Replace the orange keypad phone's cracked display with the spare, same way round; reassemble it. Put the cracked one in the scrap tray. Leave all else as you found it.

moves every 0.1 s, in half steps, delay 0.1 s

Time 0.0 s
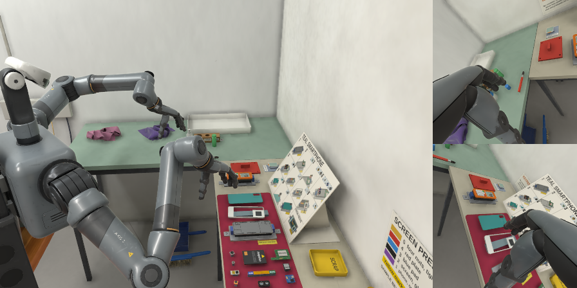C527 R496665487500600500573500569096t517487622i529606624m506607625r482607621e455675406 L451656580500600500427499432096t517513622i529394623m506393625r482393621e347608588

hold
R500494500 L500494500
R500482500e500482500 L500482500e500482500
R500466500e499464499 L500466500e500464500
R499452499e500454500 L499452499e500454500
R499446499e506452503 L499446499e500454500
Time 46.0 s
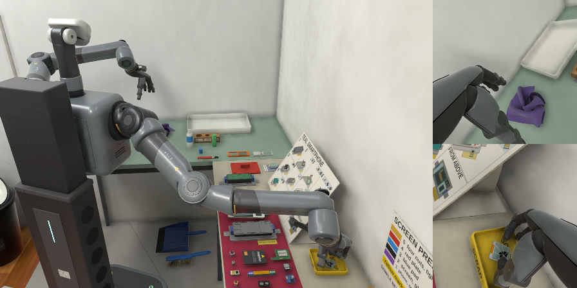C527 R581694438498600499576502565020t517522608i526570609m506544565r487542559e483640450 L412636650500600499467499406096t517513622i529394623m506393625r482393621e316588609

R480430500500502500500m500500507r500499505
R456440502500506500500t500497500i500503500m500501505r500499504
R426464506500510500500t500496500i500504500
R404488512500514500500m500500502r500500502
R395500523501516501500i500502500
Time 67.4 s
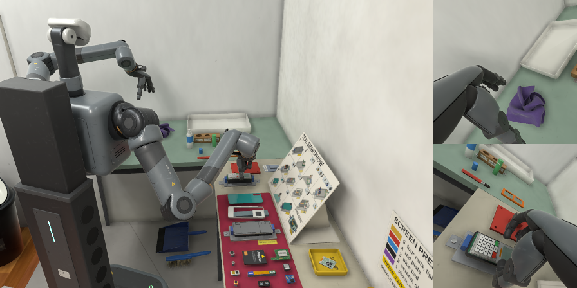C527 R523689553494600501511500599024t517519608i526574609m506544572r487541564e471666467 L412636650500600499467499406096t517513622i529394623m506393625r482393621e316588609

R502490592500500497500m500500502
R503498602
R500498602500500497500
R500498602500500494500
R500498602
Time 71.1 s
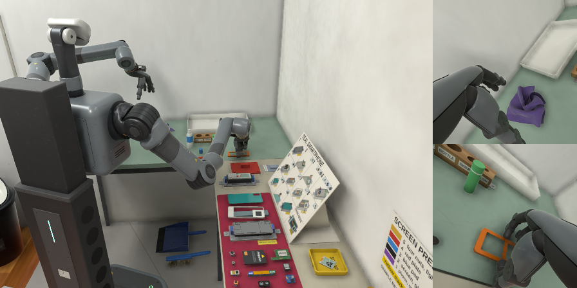C527 R524700613499600501513500599024t517519608i526573609m506544570r487540562e485666511 L412636650500600499467499406096t517513622i529394623m506393625r482393621e316588609

R499438487
R497436472t501510498i499490497m500500499r500501499
R498454442t501511497
R497478415t501512497i499489496m500500498r500501499
R495492400500498500500
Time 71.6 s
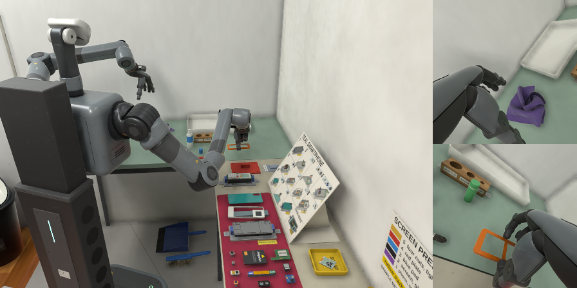C527 R523687602499600501513499599024t516519608i526573609m506544569r487541561e486665501 L412636650500600499467499406096t517513622i529394623m506393625r482393621e316588609

R494498395t502513496i499487495r500500499
R494502395499498501500e470508417
R495504397t503515496i499486495m500500499r500500499e466506421
R495502394499498501500e463502421
R495502394499498501500t503516496i499485494r500500499
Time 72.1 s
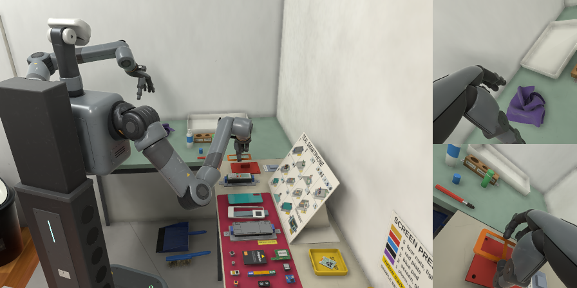C527 R522686573499600501512499599024t517519608i526573610m506544567r487542560e478667478 L412636650500600499467499406096t517513622i529394623m506393625r482393621e316588609

R495502394499498501500
R495504402499498501500t502517495i499484493m500500499r500500499
R497516429
R497526460t503518494i499483492r500501499
R500520483
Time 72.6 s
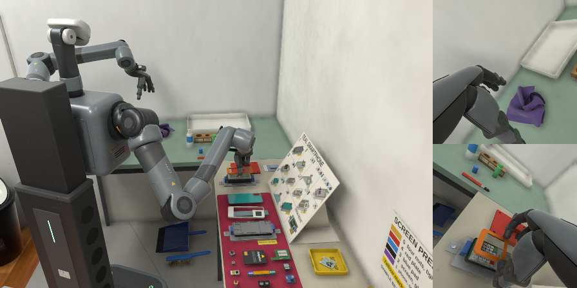C527 R521689552499600501511499599023t516519608i526573610m506544566r487542559e467666463 L412636650500600499467499406096t517513622i529394623m506393625r482393621e316588609

Rt503520493i499482491m500501499
hold
Rt503521493i499481491m500500498r500500499
R499502501
R499508501t503522492i498480490m500500499
R499514501499502501500
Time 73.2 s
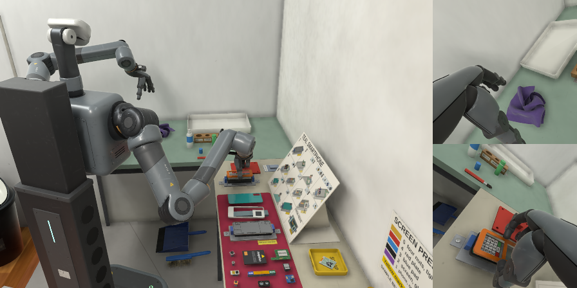C527 R521691552498600500511500599024t516519608i526573610m506544564r487542558e467666462 L412636650500600499467499406096t517513622i529394623m506393625r482393621e316588609

R497514500
R499510501
R500506500
hold
hold
R500508500
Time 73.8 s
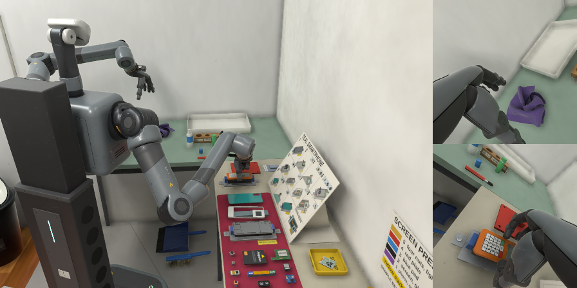C527 R521693552498600500512500599024t516519608i526573609m506545564r487542558e466666463 L412636650500600499467499406096t517513622i529394623m506393625r482393621e316588609

R500512500
hold
hold
hold
R500502500
R500498500
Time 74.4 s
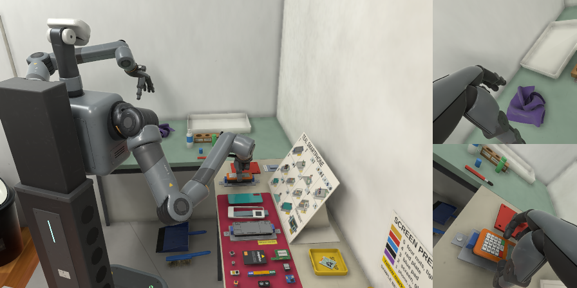C527 R521693552498600500512500599024t516519608i526573609m506545564r487542558e466666463 L412636650500600500467499406096t517513622i529394623m506393625r482393621e316588609

R500496500
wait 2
Rt502512497i499489496r500500499
Rt500500499i500499500r500499500
Rt500499500i500501500r500500501
Rt500498500i500502500r500500501
Rt500497500i500503500
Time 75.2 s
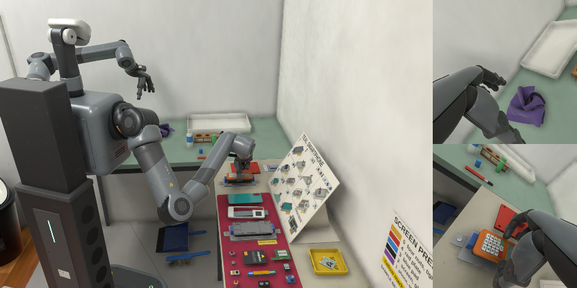C527 R521693552498600500511500599025t516518608i526573609m506545564r487542558e466666463 L412636650500600499467499406096t517513622i529394623m506393625r482393621e316588609

Ri500504500m500499503r500499502
Rm500500506r500499505
Rt501500500m500499507r500499505
R499488499m500500506r500499505
R499464499m500500505r500499504
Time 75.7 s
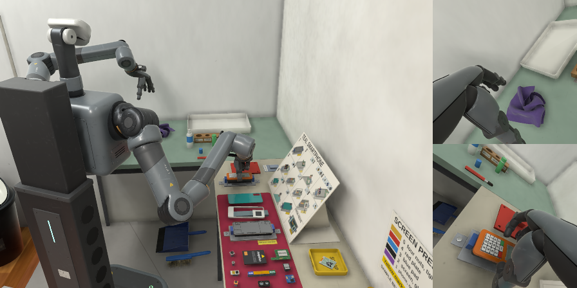C527 R521692552498600500511501599029t517516608i527577610m506544571r487541563e467666462 L412636650500600499467499406096t517513622i529394623m506393625r482393621e316588609

R500440500
R500424500m500500502r500500502
R500424500m500500501
R500438500
R500458500
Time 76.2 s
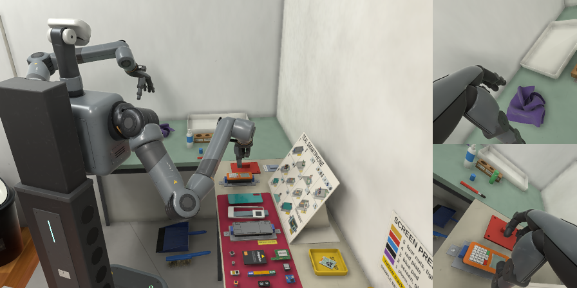C527 R521674552498600500511501599029t517516608i527577610m506544574r487540566e473663463 L412636650500600499467499406096t517513622i529394623m506393625r482393621e316588609

hold
hold
hold
R500500500
hold
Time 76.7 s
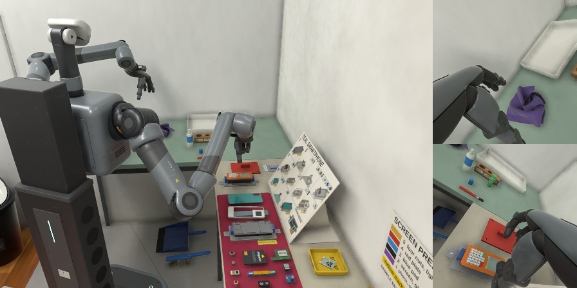C527 R521672552498600500511501599029t517516608i527577610m506544575r487540566e474662464 L412636650500600499467499406096t517513622i529394623m506393625r482393621e316588609

hold
hold
hold
hold
hold
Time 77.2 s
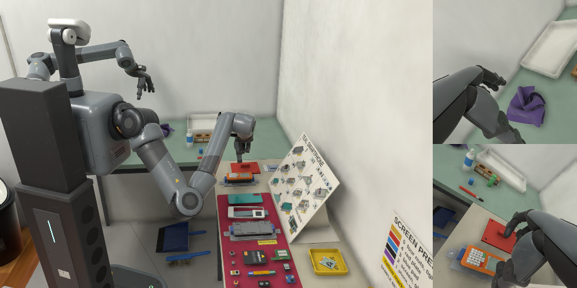C527 R521672552498600500511501599029t517516608i527577610m506544575r487540566e474662464 L412636650500600499467499406096t517513622i529394623m506393625r482393621e316588609

done
